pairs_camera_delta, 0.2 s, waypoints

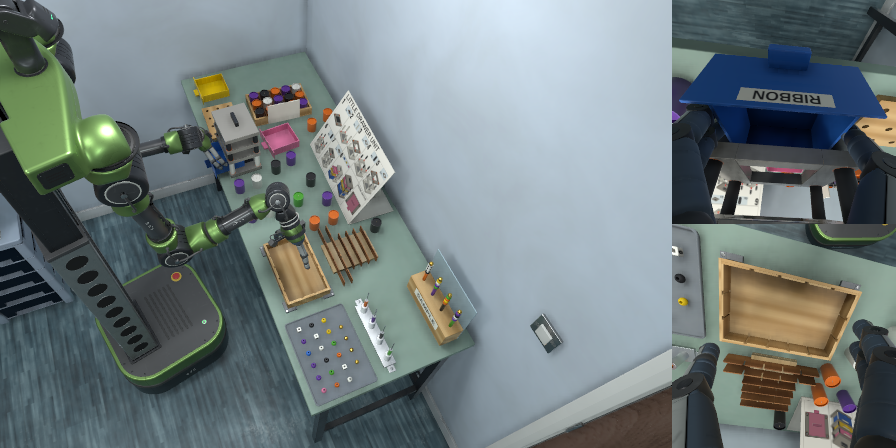R -142 84 1699, -7 53 85, -65 -67 36, 126, tips 0 -75 146, 12 74 147, -12 74 147. L -465 -275 2021, 32 34 88, -42 -78 46, 106, tips 0 61 146, 12 -62 147, -12 -62 147. Base. Camera 1669, 7 -53 -84

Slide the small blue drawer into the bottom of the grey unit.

R: position x=+0 y=+0 z=+0 index index_x=+0 index_y=+0 index_z=+0 middle middle_x=+0 middle_y=+0 middle_z=+0 | L: position x=+0 y=+0 z=+0 grip=+4 thumb thumb_x=+0 thumb_y=+2 thumb_z=+0 index index_x=+0 index_y=-3 index_z=+0 middle middle_x=+0 middle_y=-3 middle_z=+0 | base forward=+0 left=+0 turn_left=+0.0
